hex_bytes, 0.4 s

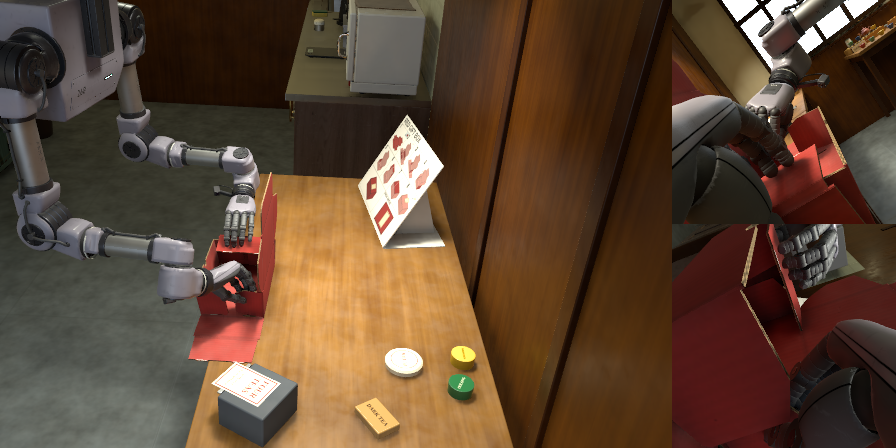R -179 929 1288, 62 77 16, 16 -32 93, 0, tips 15 38 123, 21 50 124, 5 52 124, -12 55 121, -28 49 109. L -236 907 1503, -2 84 -54, -3 54 84, 58, tips 15 -9 124, 24 -82 126, 5 -83 125, -14 -82 122, -35 -82 109. Base. Camera 1763, 2 49 87, 100 -5 0

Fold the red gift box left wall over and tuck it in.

800800800800800800FFF8008008008008008008008008008008008008008008007F88458ED4B09257B37FD8117AC7FF8038318018008177FF80D8547FF80C839801800800800
